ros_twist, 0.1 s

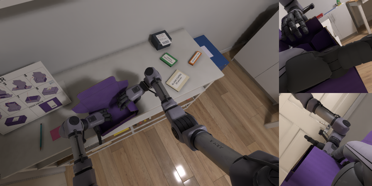R 491 -82 896, -9 49 -87, -10 86 50, 86, tips 16 4 124, 26 104 125, 5 106 124, -16 105 121, -40 102 103. L 465 88 826, -5 -24 -97, -21 95 -23, 73, tips 120 4 40, 24 -84 124, 5 -84 121, -14 -83 119, -42 -112 96. Base. Camera 215 -25 1662, 38 -18 -91, -42 -91 0

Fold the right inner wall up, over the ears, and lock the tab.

right_twist: {linear: {x: -0.004, y: 0.034, z: 0.001}, angular: {x: -0.12, y: -0.01, z: 0.01}}
right_gripper: {position: 0.073}
right_thumb: {thumb_x: 0.000, thumb_y: 0.000, thumb_z: 0.000}
right_index: {index_x: 0.009, index_y: 0.013, index_z: -0.008}
right_middle: {middle_x: 0.000, middle_y: 0.000, middle_z: 0.000}
right_ring: {ring_x: 0.000, ring_y: 0.000, ring_z: 0.000}
right_little: {little_x: 0.000, little_y: 0.000, little_z: 0.000}
left_twist: {linear: {x: 0.000, y: 0.000, z: 0.000}, angular: {x: 0.00, y: 0.00, z: 0.00}}
left_gripper: {position: 0.072}
left_thumb: {thumb_x: 0.000, thumb_y: 0.000, thumb_z: 0.000}
left_index: {index_x: 0.000, index_y: 0.000, index_z: 0.000}
left_middle: {middle_x: 0.000, middle_y: 0.000, middle_z: 0.000}
left_ring: {ring_x: 0.000, ring_y: 0.000, ring_z: 0.000}
left_little: {little_x: 0.000, little_y: 0.000, little_z: 0.000}
cmd_vel: {linear: {x: 0.000, y: 0.000}, angular: {z: 0.00}}
